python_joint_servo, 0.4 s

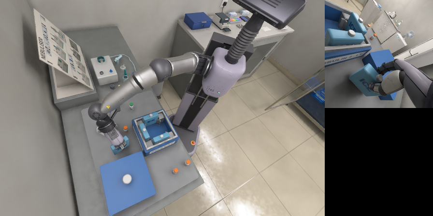R joints 117 25 -27 55 -126 74 62, 546 -371 109, 0 0 -100, 48 88 0, 21, tips 13 22 104, 20 56 105, 6 55 105, -8 34 53. Torso joints 824. Base. Camera 738 -199 806, -55 -5 -83, -31 94 15
arm.servo_j([2.040, 0.433, -0.472, 0.966, -2.208, 1.294, 1.077])
arm.gripper.move(0.021)
arm.move_thumb(0.013, 0.022, 0.104)
arm.move_index(0.020, 0.056, 0.105)
arm.move_middle(0.006, 0.055, 0.105)
arm.move_ring(-0.008, 0.034, 0.053)
torso.move(0.824)
base.move(0.000, 0.000, 0.000)

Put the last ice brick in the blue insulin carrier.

arm.servo_j([2.315, 0.342, -0.526, 1.138, -2.353, 1.452, 1.007])
arm.gripper.move(0.006)
arm.move_thumb(0.014, 0.040, 0.098)
arm.move_index(0.019, 0.046, 0.102)
arm.move_middle(0.004, 0.045, 0.101)
arm.move_ring(-0.008, 0.034, 0.050)
